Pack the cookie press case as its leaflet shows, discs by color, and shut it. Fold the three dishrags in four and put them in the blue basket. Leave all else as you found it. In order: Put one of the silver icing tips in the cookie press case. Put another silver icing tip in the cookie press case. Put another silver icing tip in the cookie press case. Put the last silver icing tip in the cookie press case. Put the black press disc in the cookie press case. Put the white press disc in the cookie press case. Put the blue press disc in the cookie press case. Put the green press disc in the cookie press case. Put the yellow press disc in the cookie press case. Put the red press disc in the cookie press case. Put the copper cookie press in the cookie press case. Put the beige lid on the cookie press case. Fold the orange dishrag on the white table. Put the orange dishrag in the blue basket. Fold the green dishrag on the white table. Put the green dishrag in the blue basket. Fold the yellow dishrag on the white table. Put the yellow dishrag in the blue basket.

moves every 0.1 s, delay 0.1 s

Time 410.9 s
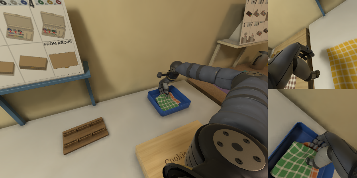C538 R551627402511595472463530588038t515520625i521573626m504573626r488573622l472576610e596556329 L363604235500600501560501420048t515485624i521422625m504422625r488421622l472419609e397532140 E458538

R501489499505500502500
R501487499506500503500
R500485498507500503500
R500484498507500502500
R500481497507500503500
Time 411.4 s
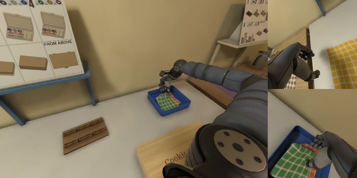C538 R551620402507598483462518591047t515516625i521578626m504577626r487578622l472580610e602555323 L363604235500600501560501420048t515485624i521422625m504422625r488421622l472419609e397532140 E458538

R499479495507500504500
R497479494507500503500e509503486
R495480493506500503500e507504487
R494482493505500502500e506503490
R493485493504500502500
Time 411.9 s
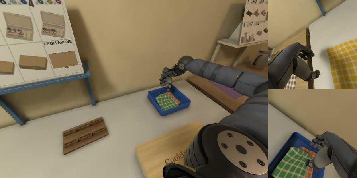C537 R549609399501600496462504592047t515516625i521578626m504577626r487578622l472580610e607556316 L363604235500600501560501420048t515485624i521422625m504422625r488421622l472419609e397532140 E458538

R494490494503500501500
R496494497502500501500
R498497499501500501500
hold
hold
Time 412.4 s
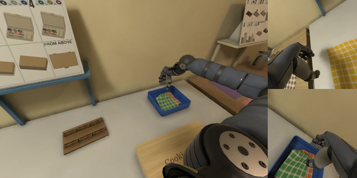C538 R547606398500600500462500592047t515516625i521578626m504577626r487578622l472580610e608557314 L363604235500600501560501420048t515485624i521422625m504422625r488421622l472419609e397532140 E458538

B499500500
B491500503
B477500508
L502499497500500500500 B462500511
R504497495 B452500511
L503497497 B448500514
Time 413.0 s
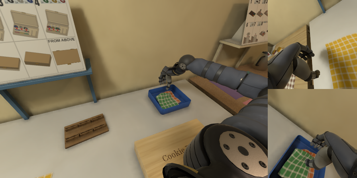C538 R547606398500600499462501592047t515516625i521578626m504577626r487578622l472580610e610557312 L364604235500600500560500420048t515485624i521422625m504422625r488421622l472419609e400532137 E458538

B450500515
B457500514
B470500510
B486500504
hold
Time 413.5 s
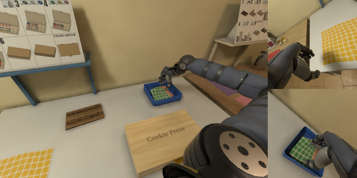C537 R546605398499600500462500592047t515516625i521578626m504577626r487578622l472580610e607557315 L363604235500600501560501420048t515485624i521422625m504422625r488421622l472419609e396532142 E458538

hold
hold
hold
hold
hold
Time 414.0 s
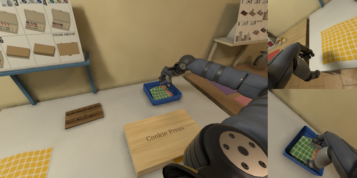C537 R547606398500600500462500592047t515516625i521578626m504577626r487578622l472580610e608557314 L363604235500600501560501420048t515485624i521422625m504422625r488421622l472419609e397532141 E458538

hold
hold
hold
hold
E512502
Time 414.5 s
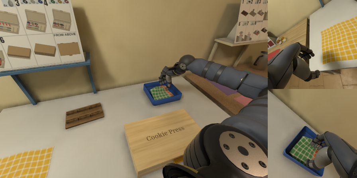C537 R547606398500600499462500592047t515516625i521578626m504577626r487578622l472580610e608557314 L363604235500600501560500420048t515485624i521422625m504422625r488421622l472419609e397532141 E458538

E538504
E572508
E604511
E627513
E636514
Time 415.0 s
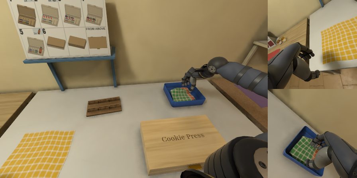C540 R598605374500600500493500600047t515516625i521578626m504577626r487578622l472580610e629556275 L372603278500600501531500405048t515485624i521422625m504422625r488421622l472419609e374531178 E477540

E632514
E613512
E583509
hold
hold
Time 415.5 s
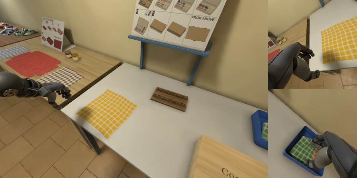C543 R663604290499600500553500585047t515516625i521578626m504577626r487578622l472580610e631555191 L424602344500600500470500405048t515485624i521422625m504422625r488421622l472419609e367530262 E512544

hold
hold
hold
hold
hold
R493500503t500498500i500502500m500502500r500502500l501502500
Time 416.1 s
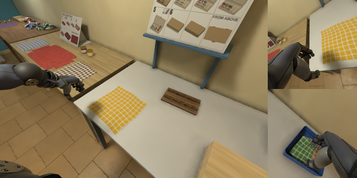C544 R666604283499600500556500583047t515516625i521578626m504577626r487578622l472580610e629555186 L429602347500600500466500406048t515485624i521422625m504422625r488421622l472419609e369530267 E515544

R484500506
R475499510
R468499513500499500500
R461500516
R455500518
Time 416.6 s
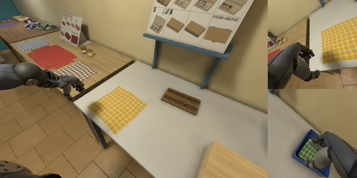C544 R651603289500600500556500583050t515514625i521579626m504579626r487580622l473582610e630554188 L429602347500600500466500406048t515485624i521422625m504422625r488421622l472419609e369530267 E515544

R452500519500499500500
R452500519
R452500519
R452499519500499500500
R452500519
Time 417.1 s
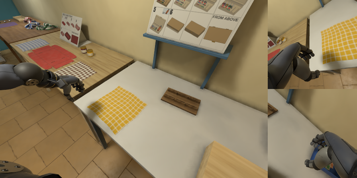C544 R624603299500600500555500584050t515514625i521579626m504579626r487580622l473582610e635553201 L429602347500600500466500406048t515485624i521422625m504422625r488421622l472419609e369530267 E515544

R452500519
R452500519500499500500e507498546
R452500519e503495549 Le501499501
R452500519
R452501518500499500500
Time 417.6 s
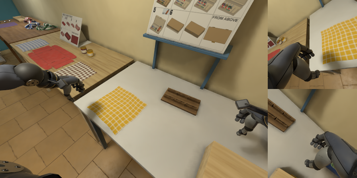C544 R598603310500600500554499584050t515514625i521579626m504579626r487580622l473582610e637552227 L429602347500600500466500406048t515485624i521422625m504422625r488421622l472419609e369529267 E515544

R451503517 L502501504500502500500
R451503517 L505503508500504500500
R451503517e480498559 L509504513500505500500
R452504517e477497556 L512505517500507500500
R454503516 L512506520500508500500
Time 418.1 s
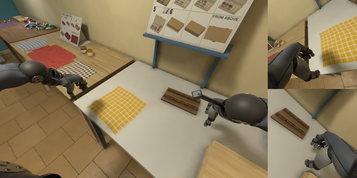C544 R571604319500600500553500585050t515514625i521579626m504579626r487580622l473582610e628551259 L433603352500600500458500409048t515485624i521422625m504422625r488421622l472419609e367542273 E515544

R456503514 L512506521500509500500e508587522
R455504514 L514507522500510500500
R454505515500501500500 L518506524500511500500
R453505515e459503542 L518508524500511500500
R451504516e458503537 L517508523501511500500
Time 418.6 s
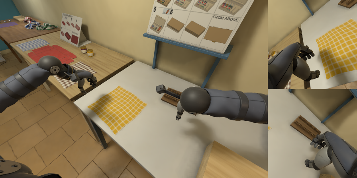C544 R545607327501600500554500584050t515514625i521579626m504579626r487580622l473582610e609553284 L441607365500600499442500419048t515485624i521422625m504422625r488421622l472419609e376578287 E515544

R451504516e455504533 L515508520501511500500
R451504515500500501500e455504528 L513508518500511500500
R452505515e454504524 L515511517500509500500
R452507515 L517515517501506500500
R453510515 L517520513500505499500
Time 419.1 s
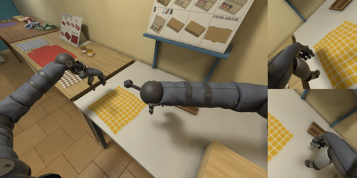C544 R518610336500600499554500584050t515514625i521579626m504579626r487580622l473582610e583556299 L450613376500600500428500431048t515485624i521422625m504422625r488421622l472419609e388587298 E515544

R453514514501501500500 L515524509500506499500
R458522512502502501500 L512527505500505499500
R464531510e464526503 L508529502
R476536507502501501500e473532499 L505527501501501499500
R487536504e486537494 L503524500
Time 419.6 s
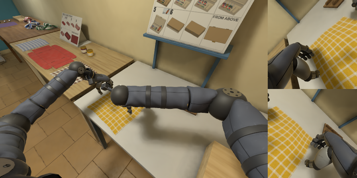C544 R497624342500600501556499583050t515514625i521579626m504579626r487580622l473582610e561567302 L456628379502600499423501436048t515485624i521422625m504422625r488421622l472419609e394594299 E515544

R495530502e494535492 L501518500
R499523500e498528492 L501513500
R501514499e501519494 L500508499
R501505500500500500500e501507498
hold
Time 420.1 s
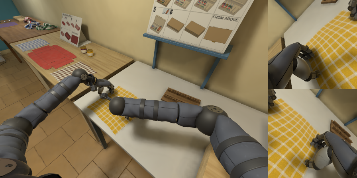C544 R495634343499600501556499583050t515514625i521579626m504579626r487580622l473582610e559580299 L456635378502600500423501436048t515485624i521422625m504422625r488421622l472419609e394596298 E515544

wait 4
L501499500
hold
hold
L500500500
R500503499 L500503500
R500507499 L500507500
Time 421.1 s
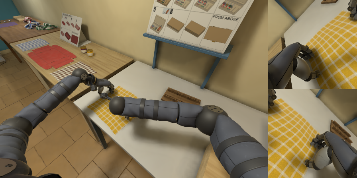C544 R495635343499600501556499583050t515514625i521579626m504579626r487580622l473582610e559580299 L456635379502600500423502436048t515485624i521422625m504422625r488421622l472419609e394596298 E515544

R500507500 L500508500
R500506500 L500506500
R500506500 L500506500
Lt500500501
L500505500
hold
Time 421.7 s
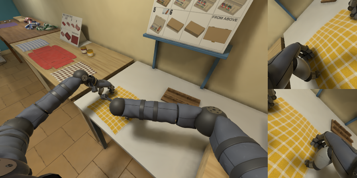C543 R495636343499600502556499583050t515514624i521579626m504579625r487580622l473582610e559581300 L456636379502600500423502436048t515485624i521422625m504422625r488421622l472419609e395597298 E515544

R500505500t501501500
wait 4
Rt501505500i500495500m500495500r500495500l500497500 Lt501495500i500505500m500505500r500505500l500505500
Rt500505500
Ri500495500m500495500r500495500 Li500505500m500505500r500505500l500505500
Rt500505500i500494500m500495500r500494500l500497500 L500506501t500495500i500505500m500505500r500506500l500505500
Ri500494500m500495500r500494500 Li500505500m500505500r500506500l500505500
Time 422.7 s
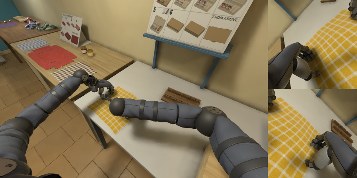C543 R495636343499600502556499583044t514516624i521574626m504575625r487575622l473579610e559581300 L456636379502600500423501436041t515483625i521427625m504427625r488426622l472425609e395597299 E515544

Ri500494500m500495500r500494500l500497500 Lt500495500i500505500m500505500r500506500l500505500
Rt501505500i500494500m500495500r500494500l500497500 Lt500494500i500505500m500505500r500506500l500505500
Ri500494500m500496500r500494500l500497500 L500505501t501494500i500505500m500505500r500506500l500505500
Rt501505500i500494500m500496500r500494500l500497500 Lt501493500i500505500m500505500r500506500l500505500
Rt500506500i500494500m500496500r500494500l500496500 Lt501493500i500505500m500505500r500506500l500505500
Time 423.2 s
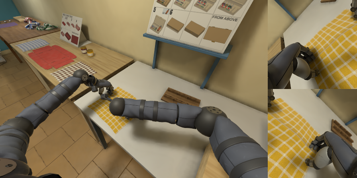C543 R495636343499600501556500583032t515519624i521565626m504567625r487565622l473574610e559581300 L456636379502600500423501436030t514480625i521435625m504435626r488436622l472433609e395597299 E515544

Ri500494499m500496500r500494500 Lt501492500i500505500m500506500r500506500l500505500
Rt500506500i500493499m500496500r500494500l500496500 Lt500491499i500505500m500506500r500506500l500505500
R501504500t500506500i500494500m500496501r500494500l500495500 Lt500491499i500505500m500506499r500506499l500505500
Rt501507500m500496500r500494500l500495500 Lt500491499i500505500m500506499r500506499l500505500
R502505501t500507500i500495500m500495500r500494499l500494500 Li500506500m500506500r500506500l500505500
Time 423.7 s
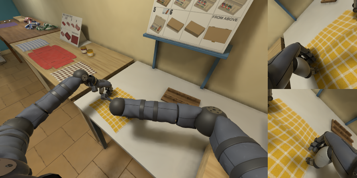C543 R495636343499600501556500583020t515524625i521556626m504560625r487556622l472568610e559581300 L456636379502600500423502436015t515472625i521442626m504443625r488445622l472441609e395597298 E515544

Rt500507500i500494500m500495500r500494499l500494500 L499506500t500494500i500506500l500505500
Rt500507499i500494499m500495500r500494500l500494500 Lt500494500i500506500m500505500r500505500l500505500
Rt500508500i500494499m500495500l500494500 Lt500494500i500506499m500505500l500505500
R501506501t500508500m500495500l500494500 L500507500t500492499m500506499l500505500
Rt500502500i500497499m500495500l500494499 Lt501489497i500505498m500503498
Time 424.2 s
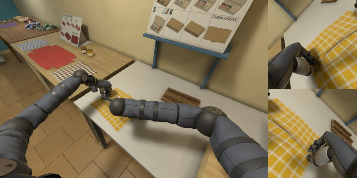C543 R495636343499600502556499583007t515530625i521550625m504554626r487547622l472558610e559581300 L456636379503600500423502436002t515467625i521450625m504449626r488453622l472448609e395597298 E515544

R501506501m500494500l501494499 L499508500t502478493i499510496m501506497
Rt501509498i499499499m500499499l501494500 Lt503469487i498515493m501508495
Rt502521495i499494498m500497498 Lt503469486i497516492m501509495
R500505500t503531489i498489495m500495496l500497500
Rt504534486i498485493m501492496 Lm500509496
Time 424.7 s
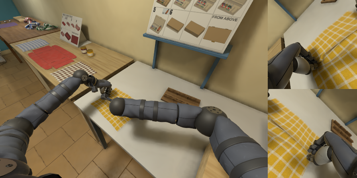C543 R495636343499600502556499583002t515533625i521549625m504551626r487547622l473550610e559581300 L456636379503600500423502436000t516462625i522451625m505450625r488453622l472451609e395597298 E515544

Ri498484493m501492496
R501506500 Li496515493
hold
Rt503530487m500491496 L498506501
Lt504476489i497513494m502509496
